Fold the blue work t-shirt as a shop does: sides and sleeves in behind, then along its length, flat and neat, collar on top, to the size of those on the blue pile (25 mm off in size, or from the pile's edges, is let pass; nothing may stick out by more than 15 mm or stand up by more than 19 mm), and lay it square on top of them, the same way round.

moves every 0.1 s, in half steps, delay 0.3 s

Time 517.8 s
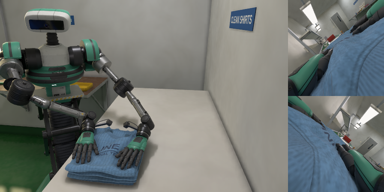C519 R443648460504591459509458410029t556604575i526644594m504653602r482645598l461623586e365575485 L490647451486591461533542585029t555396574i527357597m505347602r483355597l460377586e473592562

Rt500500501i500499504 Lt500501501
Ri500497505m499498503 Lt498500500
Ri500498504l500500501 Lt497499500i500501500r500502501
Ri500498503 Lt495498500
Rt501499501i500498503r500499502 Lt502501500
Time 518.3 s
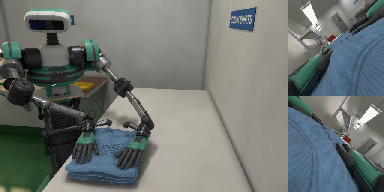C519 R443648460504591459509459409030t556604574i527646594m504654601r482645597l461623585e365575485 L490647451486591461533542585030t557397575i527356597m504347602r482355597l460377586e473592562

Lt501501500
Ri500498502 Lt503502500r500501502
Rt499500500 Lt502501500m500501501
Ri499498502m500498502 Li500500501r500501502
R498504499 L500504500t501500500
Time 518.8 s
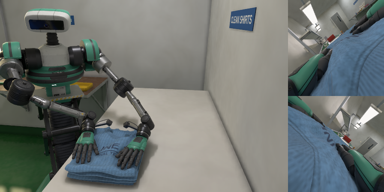C519 R443648460504591459509459410030t556604575i527644596m504653602r482645597l461623585e365575485 L490647451486591461533542585029t555396574i527357596m504347602r482356597l460377586e473592562

R498496499 L500496500t501500500
R500486500 L500484500
R500476500t501500500 L500476500r500500501
R499470497 L500470500
R499466497m500500501r500501499 L500466500m500499500r500500499e519486512
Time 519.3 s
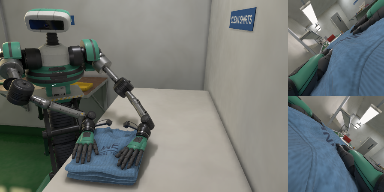C519 R443647460504591459509459409029t555604574i527643597m504653603r482644598l461623586e365574485 L490646451486591461533541585030t556396574i527357597m504347602r482356598l460377586e474592562

R500464500t499500500i500501499m500501499 L500462500t499499500r500499499
R500462500504502500500t499500500m500501498 L500462500504500500500r500499499
R501460498508502501500 L498462499509498499500
R498460499513500501500m500499500e489472485 L498460499512496496500
R497460501517500500500m500499500e488468482 L502458501515496495500t501500500
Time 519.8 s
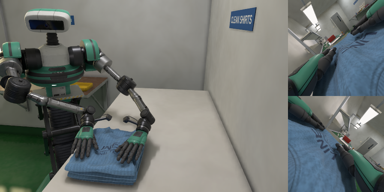C519 R443639460504591460509460409028t555604574i526643598m504652604r482645598l461623586e363570482 L490638451486591462533541585030t556396574i527357597m504346602r482355597l460377586e478588565

R497458503519502501500m500504495 L501456503517496494500
R496456505519502501500 L504458506519496495500
R495454507519500501500 L506456507519496495500t499500500
R493456508521500502500 L507456509519496495500
R491456512521502502500m500499500 L508454512519496495500
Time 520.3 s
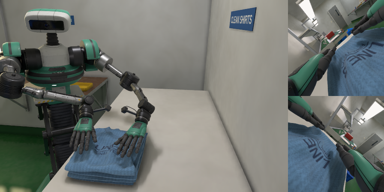C519 R442629461503596473508472404027t555604574i526643597m504649608r482645597l461623586e359563478 L490628452491596474531528591030t557396574i527357597m504346602r482355598l460377586e483581566

R488456513521502502500 L509456514519494495500
R490456515521500502500m500504495 L512458518519494495500t498499500
R487458516521500502500m500506493 L514458519519496495500t501500500
R486458518521500502500e486480492 L514458519519496495500
R486460520519502501500e488480493 L513460520519496495500t500500501
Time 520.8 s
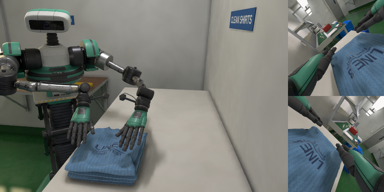C519 R440617464502600490508490401026t555604574i526643597m504647609r482645597l461623586e354559474 L493617456496599491528510596030t556396574i527357597m504346602r482355598l460377586e486572564

R485460522518502503500m500499500 L514460523519496495500t499500500
R484464524518500503500 L516464524517496494500t501500500
R485464522519500501500m500503496 L516464524517496494500t499499500
R485466522519502501500 L516466524517496494500t501500500e503468493
R484468524516502502500m500506493 L516468524517496496500
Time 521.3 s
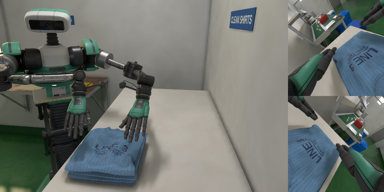C519 R436607470500600508507508401027t555604574i526643597m504649608r482645597l461623586e350555472 L497606462500600508524492597030t557397574i527357597m504346602r482355598l460377586e488565562

R484470524514500501500 L516472524515496495500t500500501
R485474522514500501500 L516476524515498495500t498499500
R485476522514500501500m500499500 L517474522514498497500
R486478520513500501500 L515476521512496496500t497499500
R488478519513500501500m500503495e493484497 L512480520510496496500
